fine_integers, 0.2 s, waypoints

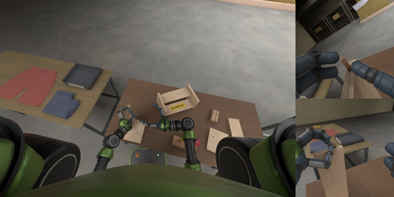R 352 -6 376, 60 80 -8, 80 -60 1, 118, tips 0 -68 146, 12 67 147, -12 67 147. L 405 137 342, 100 -3 -1, -3 -79 -62, 16, tips 0 17 130, 12 -16 130, -12 -16 130. Base. Head 0 60. Camera 97 0 1013, 50 0 -87, 0 -100 0
35215,-566,37618,-17423,-8754,-16113,11830,0,-6805,14571,1151,6737,14666,-1151,6733,14652,40547,13667,34250,-18462,6692,-18535,1559,0,1701,12956,1151,-1579,13026,-1152,-1559,13033,0,0,0,4,10505

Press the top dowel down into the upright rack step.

35221,-590,37617,-17342,-8868,-16044,11731,0,-6767,14580,1151,6728,14674,-1152,6724,14660,39082,13738,35396,-18388,6666,-18432,1576,0,1708,12951,1152,-1499,13017,-1151,-1571,13026,31,-3,8,-24,10508
